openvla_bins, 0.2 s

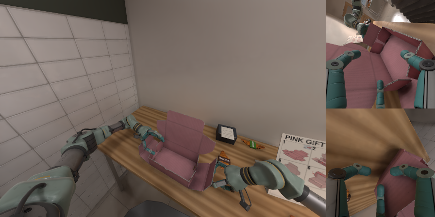R 244 343 526, -51 53 68, -69 -72 5, 46, tips 0 -31 133, 27 16 133, -27 15 132. L -24 209 645, 81 53 -25, -58 76 -30, 102, tips 0 59 147, 51 -29 147, -51 -30 146. Base. Camera 1426, 0 -85 -52

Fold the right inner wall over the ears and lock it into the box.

115 116 131 134 123 137 83 128 128 128 128 128 128 128 128 128 128 128 128 128 128 128 202 128 128 128 128 128 128 128 129 128 128 128 128
